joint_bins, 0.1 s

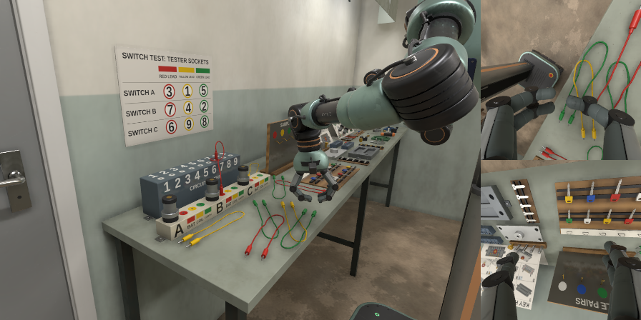R joints -3 11 138 1 -110 -92, 427 -291 224, 42 -15 -89, -5 98 -20, 126, tips 0 -75 146, 12 74 147, -12 74 147. L joints -31 63 126 60 -84 -120, 258 362 103, -15 -9 -98, 86 47 -18, 14, tips 0 16 130, 12 -15 131, -12 -15 131. Torso joints 822. Base. Camera -49 1023 420, 63 -72 -28, -75 -66 1

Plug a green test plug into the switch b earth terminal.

128 127 128 127 128 127 255 128 128 128 128 128 128 128 128 128 128 129 128 129 129 128 28 128 128 128 128 128 128 128 128 128 128 129 125 117
